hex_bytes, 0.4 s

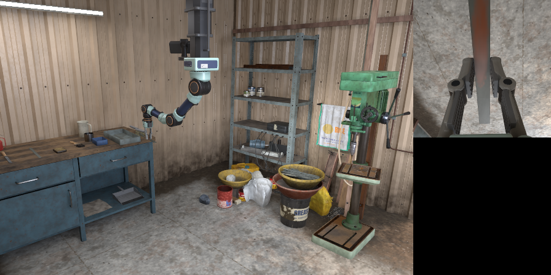R -467 630 2364, 0 100 0, 83 0 56, 20. Base. Camera 874, 0 26 97, 100 0 0

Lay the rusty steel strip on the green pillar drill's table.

800800800800800800FFF6DD5B77D4
